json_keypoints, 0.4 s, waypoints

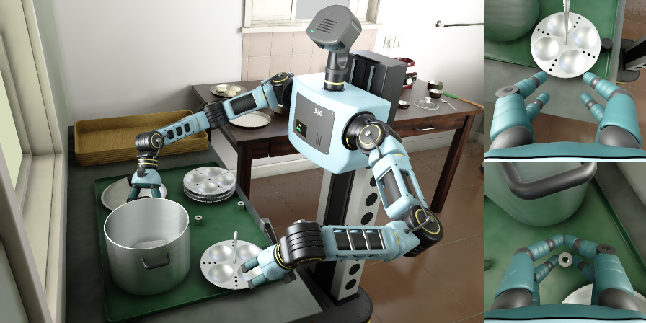R 655 -57 53, 30 57 -77, 89 -46 0, 0, tips 19 -8 127, 19 4 125, -19 16 130, -19 -15 130. L 480 342 106, 4 -57 -82, -100 -7 0, 50, tips 19 33 131, 19 -33 131, -19 -33 131, -19 33 131. Base. Camera 848 902 767, -42 -77 -49, -89 45 4
{"right": {"points": [619.8, -125.2, 144.5, 646.4, -52.1, 52.5, 664.2, -61.2, 52.6], "thumb": [18.6, -7.6, 127.0], "index": [18.6, 3.9, 125.3], "middle": [-18.6, 15.6, 129.7], "ring": [-18.6, -15.2, 130.1]}, "left": {"points": [475.4, 410.0, 204.7, 445.4, 339.0, 106.3, 515.4, 344.0, 106.3], "thumb": [18.6, 33.1, 130.7], "index": [18.6, -33.3, 131.3], "middle": [-18.6, -33.4, 131.5], "ring": [-18.6, 33.2, 131.2]}, "base": [0.0, 0.0, 0.000]}

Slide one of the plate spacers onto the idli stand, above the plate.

{"right": {"points": [546.2, -116.9, 214.7, 566.9, -40.4, 122.9, 598.0, -56.7, 123.0], "thumb": [18.6, -15.9, 130.2], "index": [18.6, 15.6, 129.5], "middle": [-18.6, 13.1, 129.1], "ring": [-18.6, -13.7, 129.6]}, "left": {"points": [475.0, 410.3, 204.5, 445.1, 338.6, 106.6, 515.0, 343.9, 106.4], "thumb": [18.6, 33.0, 131.5], "index": [18.6, -34.0, 130.5], "middle": [-18.6, -32.6, 131.4], "ring": [-18.6, 33.1, 131.2]}, "base": [-0.1, 0.5, 0.000]}
